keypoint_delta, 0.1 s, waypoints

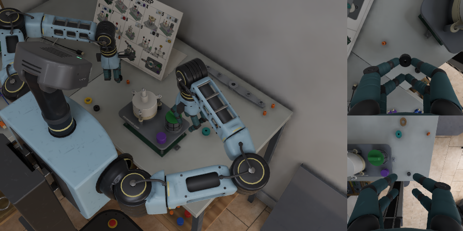R 47 971 691, 0 100 0, 73 0 -68, 30, tips 18 -23 131, 19 23 131, -19 23 131, -19 -23 131. L -237 1097 994, 0 100 1, 2 1 -100, 19, tips 19 18 131, 19 -17 131, -19 -6 127, -19 7 128. Base. Camera 1230, 0 81 59, 100 0 0

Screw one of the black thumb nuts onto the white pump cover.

R501500499495499504501500498t500500500i500499500m500500500r500500500 L529459463493499513508500482t500491497i500515495m500503499r500496499 B500500500
